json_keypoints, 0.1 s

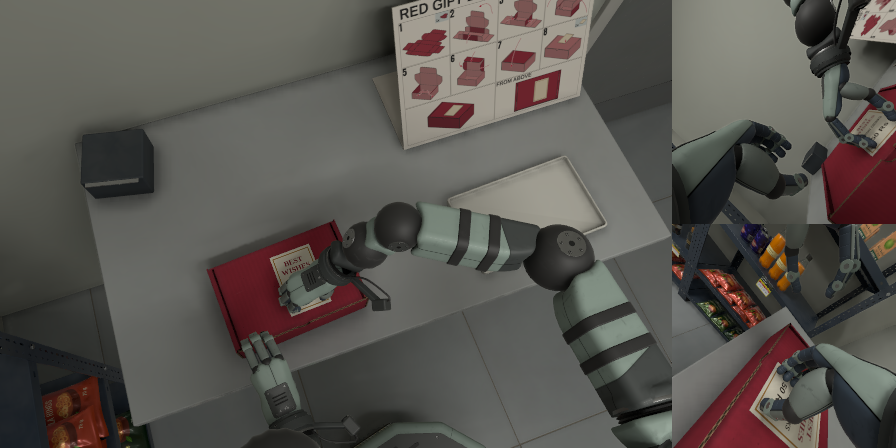R 533 22 91, 0 1 -100, 20 98 1, 36, tips 12 15 104, 17 63 105, 3 63 105, -11 64 102. L 484 127 173, 72 0 -69, -68 15 -71, 35, tips 13 -16 104, 18 -63 105, 3 -63 105, -11 -64 102. Base. Camera 334 108 1038, 29 -20 -93, -52 -85 2
{"right": {"points": [532.8, 21.1, 210.7, 527.9, -5.5, 90.5, 538.8, 49.0, 90.9], "thumb": [12.4, 15.0, 104.3], "index": [17.2, 63.2, 105.2], "middle": [2.9, 63.1, 104.9], "ring": [-10.6, 63.8, 102.2]}, "left": {"points": [397.9, 127.6, 256.4, 465.7, 131.1, 153.7, 503.3, 123.0, 192.9], "thumb": [12.6, -15.6, 104.5], "index": [18.0, -63.4, 105.0], "middle": [3.4, -62.9, 105.3], "ring": [-10.7, -63.8, 102.1]}, "base": [0.0, 0.0, 0.000]}

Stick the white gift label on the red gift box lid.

{"right": {"points": [532.1, 13.6, 223.9, 526.7, -13.2, 103.7, 538.2, 41.6, 104.0], "thumb": [13.0, 15.0, 104.2], "index": [17.2, 63.3, 105.2], "middle": [2.9, 63.6, 105.1], "ring": [-10.6, 64.0, 102.2]}, "left": {"points": [397.9, 127.9, 256.2, 465.8, 131.4, 153.6, 503.3, 123.3, 192.8], "thumb": [12.8, -15.7, 104.5], "middle": [3.4, -63.0, 105.3], "ring": [-10.7, -63.9, 102.0]}, "base": [0.0, 0.2, 0.000]}
